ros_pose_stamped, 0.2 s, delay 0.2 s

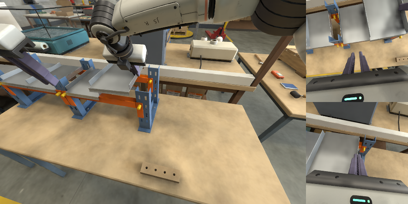R 612 5 271, 59 -18 -79, -29 -96 0, 2. L 512 286 317, 33 -8 -94, -33 -94 -3, 18. Base. Head -7 43. Camera 153 -9 520, 72 -9 -68, -12 -99 0
right_pose: {position: {x: 0.6121, y: 0.0052, z: 0.2707}, orientation: {x: 0.935, y: -0.141, z: 0.322, w: 0.050}}
right_gripper: {position: 0.0016}
left_pose: {position: {x: 0.5124, y: 0.2863, z: 0.3167}, orientation: {x: 0.971, y: -0.167, z: 0.172, w: 0.014}}
left_gripper: {position: 0.0177}
base: {forward: 0.0000, left: 0.0000, turn_left: 0.000}
head: {pan: -0.124, tilt: 0.752}

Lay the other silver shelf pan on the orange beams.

right_pose: {position: {x: 0.6221, y: -0.0017, z: 0.2574}, orientation: {x: 0.926, y: -0.160, z: 0.338, w: 0.060}}
right_gripper: {position: 0.0000}
left_pose: {position: {x: 0.5116, y: 0.2854, z: 0.3175}, orientation: {x: 0.971, y: -0.168, z: 0.172, w: 0.014}}
